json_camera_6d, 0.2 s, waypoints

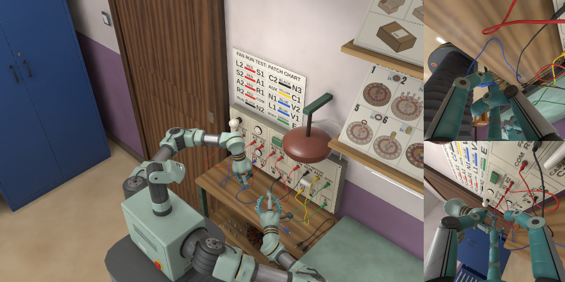R 243 241 1798, 2 -78 63, 5 63 78, 39, tips 0 -28 147, 24 14 147, -24 13 147. L 167 202 1940, 28 84 46, 86 -43 27, 19, tips 0 -28 101, 12 -4 145, -11 -5 145. Base. Camera 1551, -7 -77 -63
{"right": {"position": [0.243, 0.241, 1.798], "rotation": [0.998, -0.020, -0.055, 0.055, 0.629, 0.776], "gripper": 0.039, "thumb": [0.000, -0.028, 0.147], "index": [0.024, 0.014, 0.147], "middle": [-0.024, 0.013, 0.147]}, "left": {"position": [0.167, 0.202, 1.940], "rotation": [-0.423, -0.321, 0.847, 0.862, -0.430, 0.268], "gripper": 0.019, "thumb": [0.000, -0.028, 0.101], "index": [0.012, -0.004, 0.145], "middle": [-0.011, -0.005, 0.145]}, "base": [0.000, 0.000, 0.000]}

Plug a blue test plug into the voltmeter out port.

{"right": {"position": [0.200, 0.211, 1.840], "rotation": [0.998, -0.048, -0.033, 0.056, 0.652, 0.756], "gripper": 0.039, "thumb": [0.000, -0.028, 0.147], "index": [0.024, 0.014, 0.147], "middle": [-0.024, 0.014, 0.147]}, "left": {"position": [0.154, 0.174, 1.950], "rotation": [-0.728, -0.096, 0.679, 0.572, -0.631, 0.524], "gripper": 0.004, "thumb": [0.000, -0.028, 0.101], "index": [0.007, -0.004, 0.143], "middle": [-0.005, -0.005, 0.143]}, "base": [0.000, 0.000, 0.000]}
